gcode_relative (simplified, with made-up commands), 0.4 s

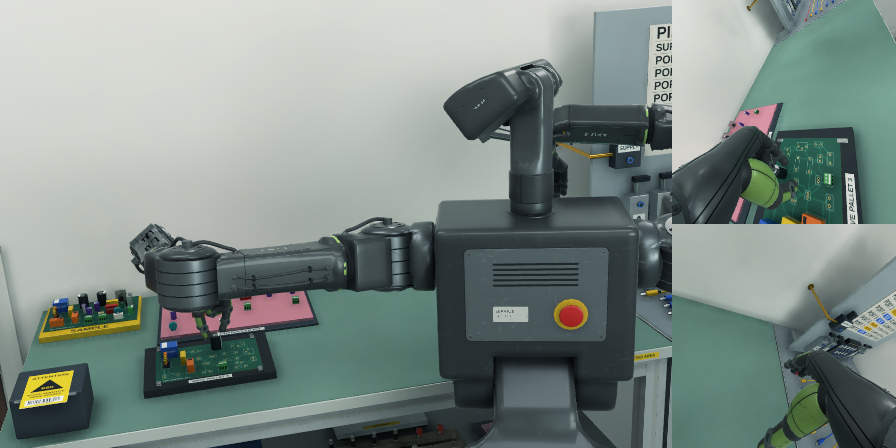R 458 -38 1054, 0 0 -100, 97 -26 0, 96, tips 15 -12 123, 21 106 124, 4 106 125, -13 107 122, -28 104 102. L 207 582 900, -1 1 -100, -84 54 1, 12, tips 15 -28 125, 15 -66 126, 6 -44 74, -10 -40 66, -21 -39 59. Base. Camera -1204 83 1559, 94 17 -30, 15 -99 -7

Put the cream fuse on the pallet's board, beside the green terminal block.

T2 G91 G1 X35.8 Y20.2 Z-0.5 A0.2 B0.0 C33.4 S11.9
